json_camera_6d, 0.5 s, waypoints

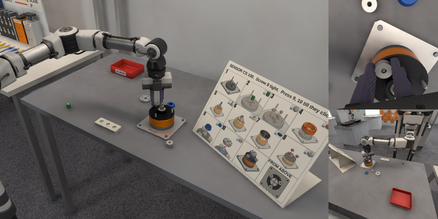R -29 -30 1123, 0 82 57, 100 -5 7, 23. Base. Camera 693, 0 -82 -57
{"arm": {"position": [-0.029, -0.030, 1.123], "rotation": [-0.086, -0.566, 0.820, 0.996, -0.050, 0.070], "gripper": 0.023}, "base": [0.000, 0.000, 0.000]}

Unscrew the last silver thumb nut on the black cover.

{"arm": {"position": [-0.032, -0.029, 1.122], "rotation": [-0.903, -0.246, 0.352, 0.430, -0.509, 0.746], "gripper": 0.038}, "base": [0.000, 0.000, 0.000]}
